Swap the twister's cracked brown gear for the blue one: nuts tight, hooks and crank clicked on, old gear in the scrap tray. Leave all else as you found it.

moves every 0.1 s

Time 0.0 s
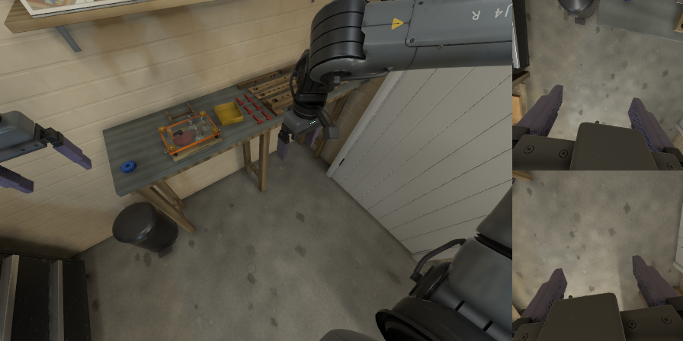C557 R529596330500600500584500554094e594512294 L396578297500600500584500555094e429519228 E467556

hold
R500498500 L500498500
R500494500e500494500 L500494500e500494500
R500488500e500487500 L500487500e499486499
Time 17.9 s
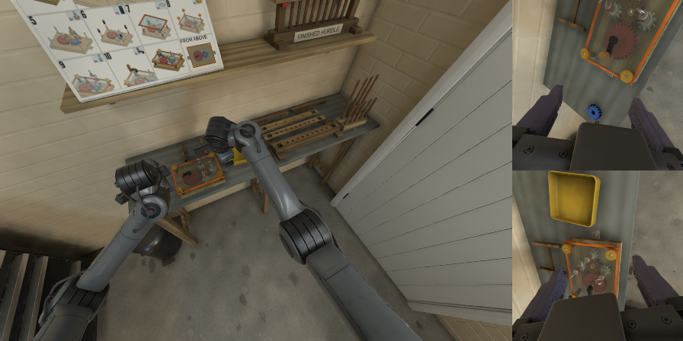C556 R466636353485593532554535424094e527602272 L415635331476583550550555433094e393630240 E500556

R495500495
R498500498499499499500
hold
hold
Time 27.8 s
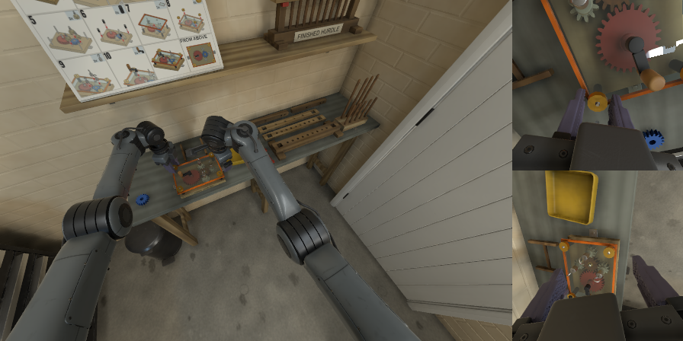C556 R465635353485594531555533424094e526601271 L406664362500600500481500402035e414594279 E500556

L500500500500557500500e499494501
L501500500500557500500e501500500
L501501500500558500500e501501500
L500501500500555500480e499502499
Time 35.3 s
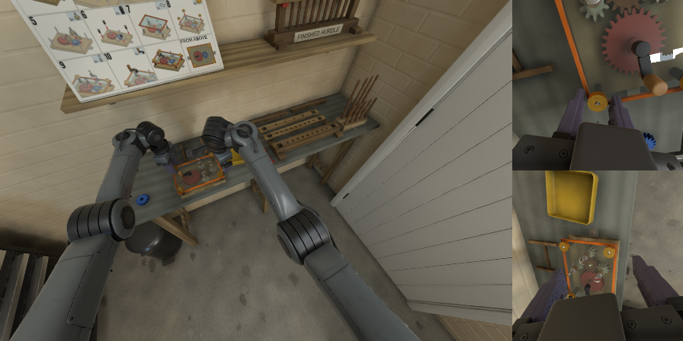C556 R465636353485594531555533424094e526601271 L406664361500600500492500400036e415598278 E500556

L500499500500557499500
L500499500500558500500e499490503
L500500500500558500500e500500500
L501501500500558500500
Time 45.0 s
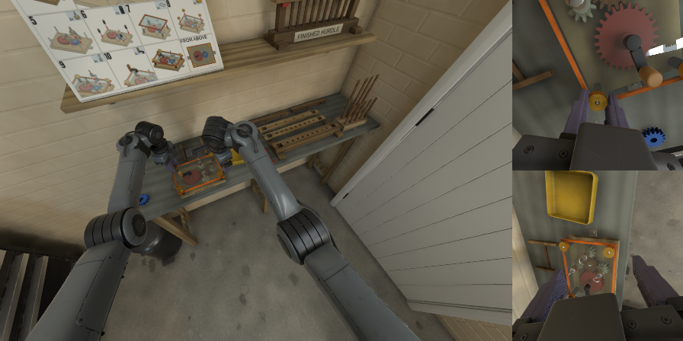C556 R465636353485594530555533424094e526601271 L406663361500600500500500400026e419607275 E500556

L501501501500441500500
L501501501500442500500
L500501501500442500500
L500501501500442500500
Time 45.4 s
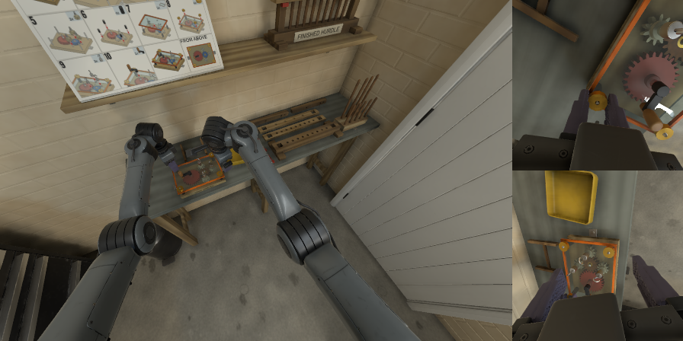C556 R465636352485594530555533424094e526601271 L406663361500600500578500437026e422613273 E500556

L500501502500442500500
L500501502500442500500
L500501502500442500500
L500501502500442500500
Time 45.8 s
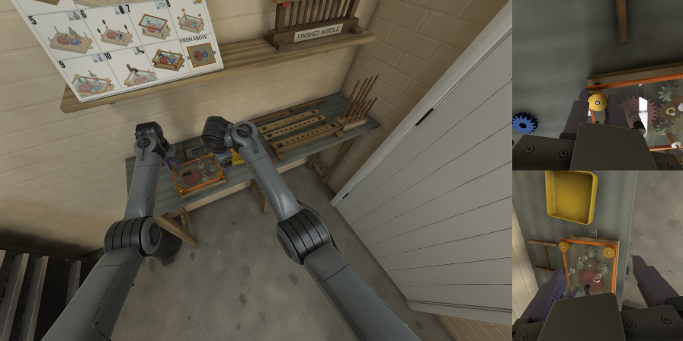C556 R465636352485594531555533424094e526601271 L406663361500600499598500521026e425613273 E500556

L499501502501442501500
L499501502501442501500
L499501502500442501500e508481511
L499501502500442501500
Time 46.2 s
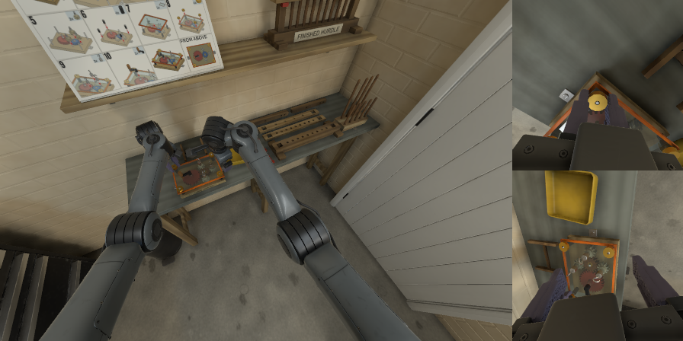C556 R465636352485594531555533424094e526601271 L406663361501600500546500589026e427608276 E500556

L498501501500442501500
L498501501500442501500
L498500501500442501500
L498500501500442501500
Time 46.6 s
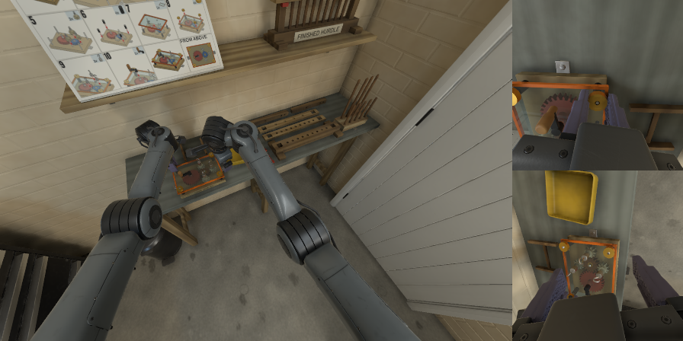C556 R465636353485594531555533424094e526601271 L406663361501600500461500592026e430598281 E500556

L498499500500442501500
L499499500500442501500e501489503
L499499500500442501500e500497501
L499498500500442500500e499497501
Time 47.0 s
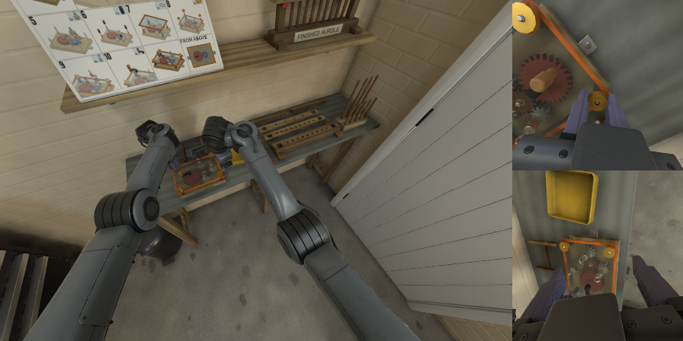C556 R465636353485594531555533424094e526601271 L406663362500600500404500528026e430593282 E500556

L499498500500442500500e499499500
L499498500500445500500
L500500500500461500500
L500500500500480500500
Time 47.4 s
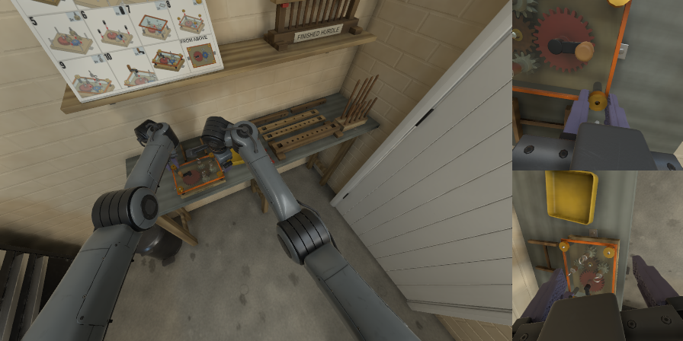C556 R465636353485594531555533424094e526601271 L406663362500600500411500454026e430591283 E500556

L500500500499492500500
hold
L500499500
hold
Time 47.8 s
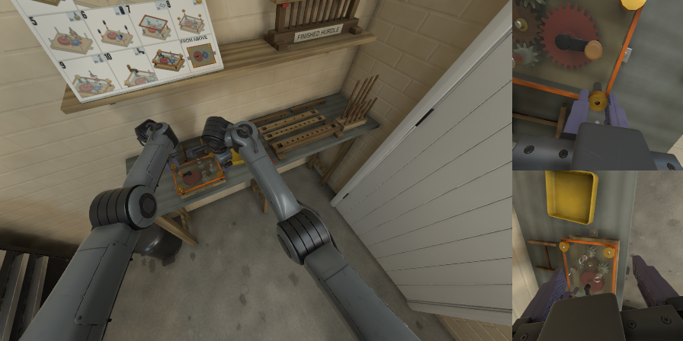C556 R465636353485594531555533424094e526601271 L406662362500600500415500448026e430590283 E500556

hold
L497491498500517500500
L494484496501535500500e500505499
L487488491500544500500e496512497
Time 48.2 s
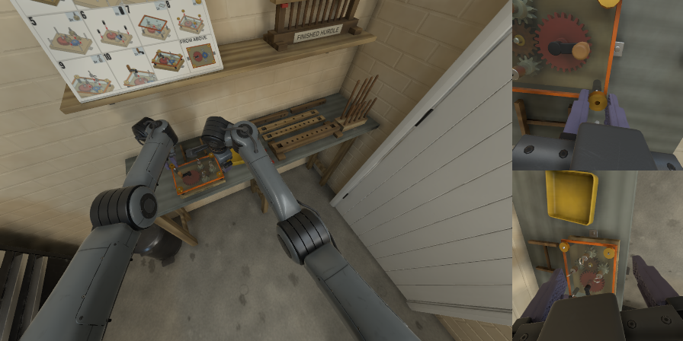C556 R465636353485594531555533424094e526601271 L405659361500600501404500471026e430591283 E500556

L483497487499548500500e492518494
L482500487500549500500
L483501488500550500500
L485505489500550500500
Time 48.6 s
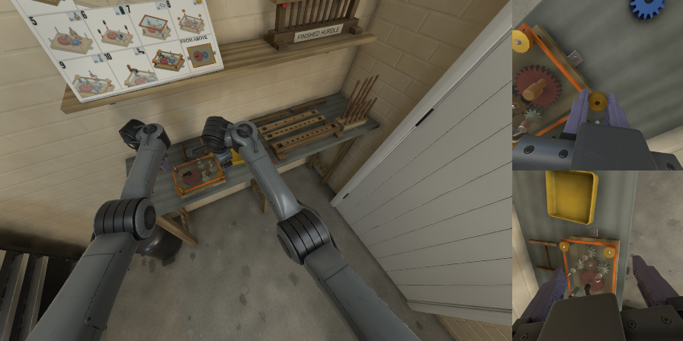C556 R465636353485594531555533424094e526601271 L397658356500600500410500543026e426600279 E500556

L487508491500550500500
L491512493500550500500
L494515495500550500500
L496518497500550500500
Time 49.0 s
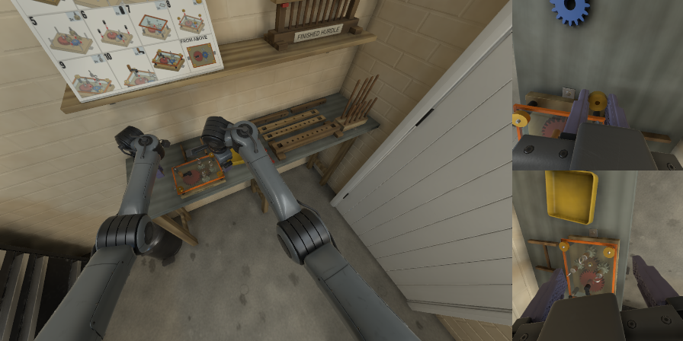C556 R465636353485594530555533424094e526601271 L393663352500600500465500594026e421611273 E500556

L498520499500550500500
L500522500500550499500
L500522500500549499500
L500520500501544500500
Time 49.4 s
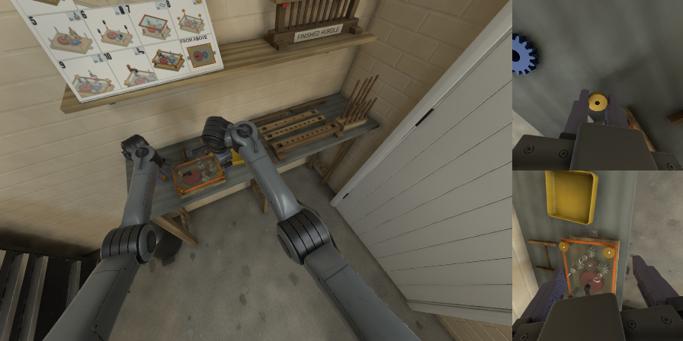C556 R465636353485594531555533424094e526601271 L392672352500600499540500592026e421618269 E500556

L500517500501537500500
L500510500500522500500
L500503501
hold
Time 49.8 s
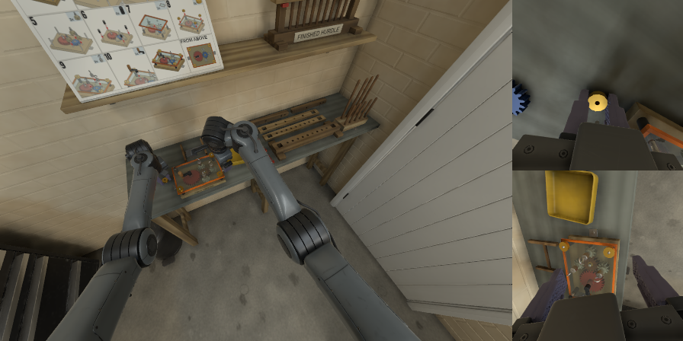C556 R465636353485594531555533424094e526601271 L392677352500600500570500572026e421620267 E500556

hold
L500501500500499500510
L500501500500499500509
hold
hold
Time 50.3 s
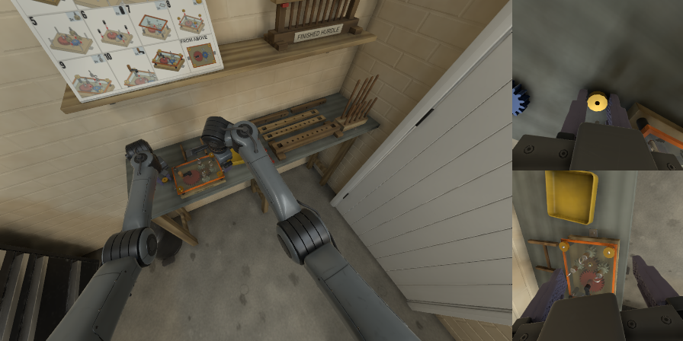C556 R465636353485594531555533424094e526601271 L392677352500600500569500572035e421620268 E500556

hold
hold
L500497500500501500500
L501485500500509500500
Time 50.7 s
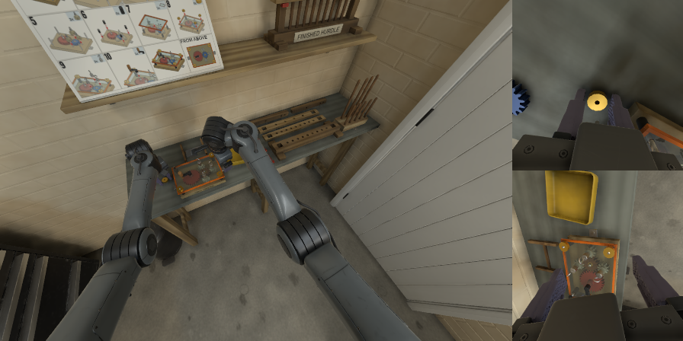C556 R465636353485594531555533424094e526601271 L392676352500600500571500570035e421620268 E500556

L500474498501515501500
L501474491507512504500
L505480483512506506500
L508485478514503507500
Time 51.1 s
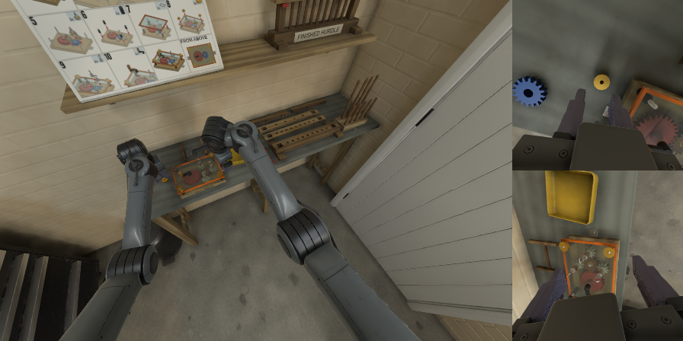C556 R465636352485594530556533424094e526601272 L394665347494599513581498559035e420630259 E500556

L508483476518502509500
L509481471522501510500
L509483470521500510500
L508485475518499508500
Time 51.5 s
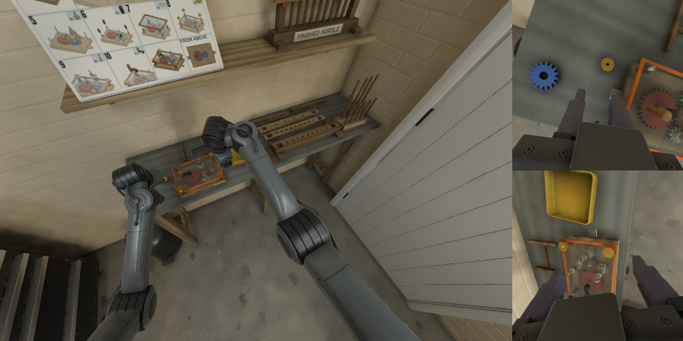C557 R465636352485594530556533424094e526601272 L398657335480589542583492556035e419646236 E500556

L505489485512499505500
L502495493505500502500
hold
hold
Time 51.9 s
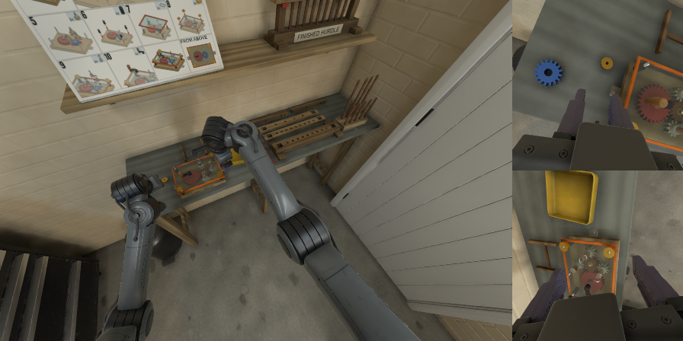C556 R465636353485594531555533424094e526601271 L398655332477585548583490555035e418649227 E500556

hold
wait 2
R501500500 L501500502 B500500501
R503500501500501500500 L503500503500501500500 B500500503
R505500502 L504500504 B500499505
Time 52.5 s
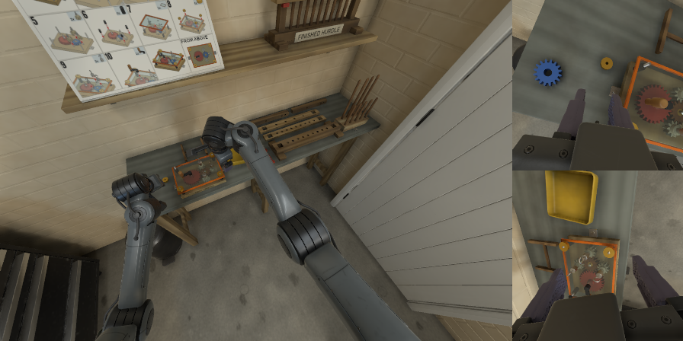C556 R466636353486594531555533423094e526601271 L399655333478585548583490555035e418649228 E500556

R507500502500501500500 L506500505500501500500 B499498507
R509500502500502500500 L508500506500502500500 B499498509
R510500502500503500500 L509500507500502500500 B500498511
R512500503 L510500509500502500500 B500498512
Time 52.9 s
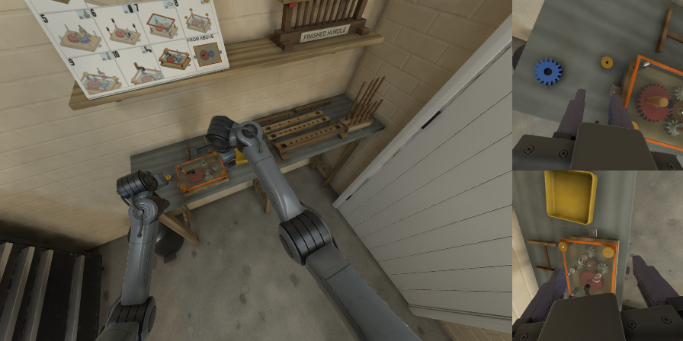C556 R469636354486594531553533422094e527603271 L402655336479585549584491553035e419648230 E500556

R514500504500502500500 L512500510500503500500 B500498513
R515501503500503500500 L513500510500503500500 B499498515
R516500504500504500500 L514500512500504500500 B499497517
R517500504500504500500 L516500512500504500500 B500497518
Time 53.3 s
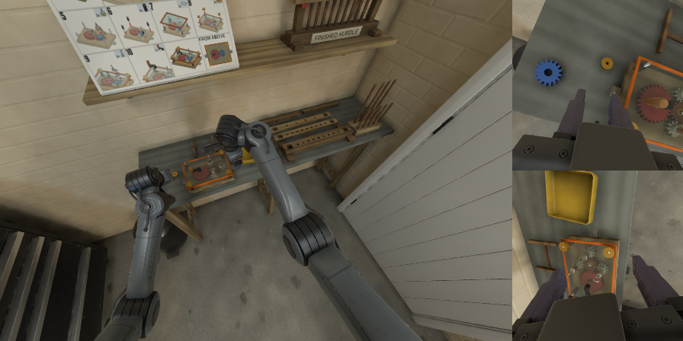C556 R476636355488594532549534420094e530605271 L408655340481585550587491549035e422648233 E500556

R520500504500504500500 L518500513500504500500 B500497519
R520500504500504500500 L518500513500504500500 B499497521
R520500503500504500500 L519500513500504500500 B499496522
R521500503500505500500 L520500513500504500500 B499496522
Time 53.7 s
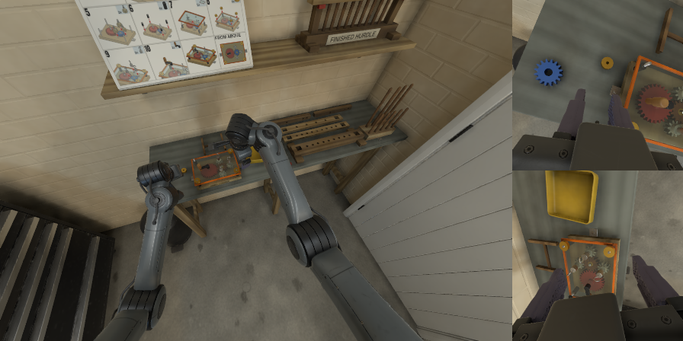C556 R484636357489594532544534417094e532609271 L416655346484585551590491543035e425646238 E500556

R523500503500505500500 L521500514501505500500 B499496522
R523500502500504500500 L522500514500505500500 B500496523
R523500502500504500500e506505500 L522500513500505500500 B500496524
R523500503500505499500e506504500 L522499514500505500500 B499496524
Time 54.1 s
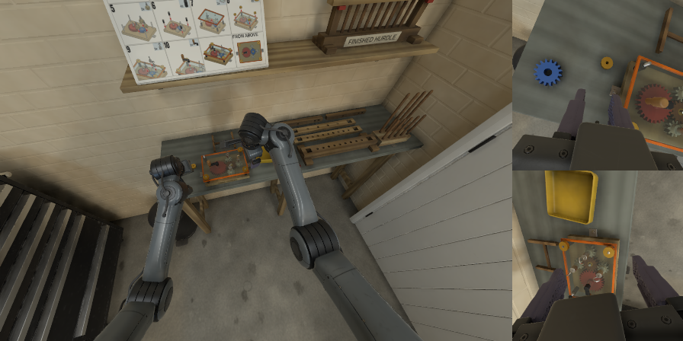C556 R495636358492594533538534414094e535612270 L425655352488585552593491537035e429645242 E500556

R523500501500505499500e505506498 L523501512500505500500 B499496524
R524501500500505500500e505508497 L523500511500504500500 B499496523
R523500501500505500500e505507497 L523500512500504500500 B499496523
R522500500500505500500e504506497 L522499512500505500500 B499496523
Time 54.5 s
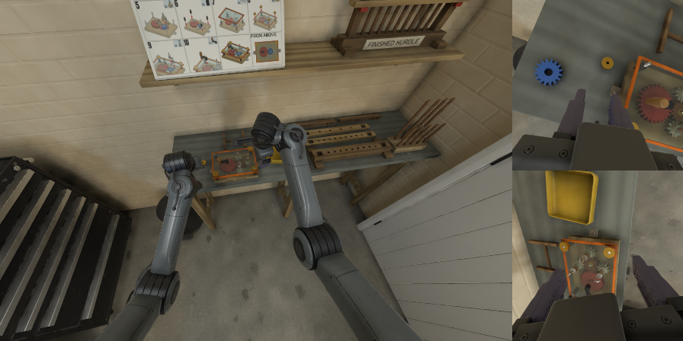C556 R505636358495594534532534411094e537615269 L436655358491585552595491530035e434642246 E500556

R521500499500504500500 L521500510500505500500 B500496522
R521500499500504500500 L521500509500504500500 B500496521
R521500500500504500500 L521499509501504500500 B499496521
R519500499500504500500 L520500508500504500500 B499497520
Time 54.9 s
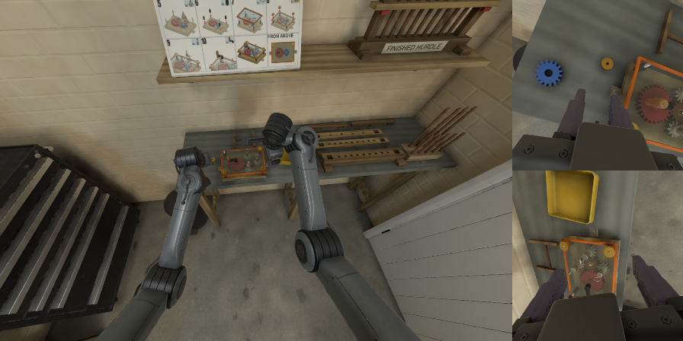C556 R514636358497594534526534410094e539618267 L445655362495584553597491524035e439641249 E500556

R518500498500504500500 L518501506500503500500 B500497518
R516500499500503500500 L517499507500503500500 B500497517
R516500499500503500500 L516500506500503500500 B499497516
R514500498500503500500 L514500505500503500500 B499498514
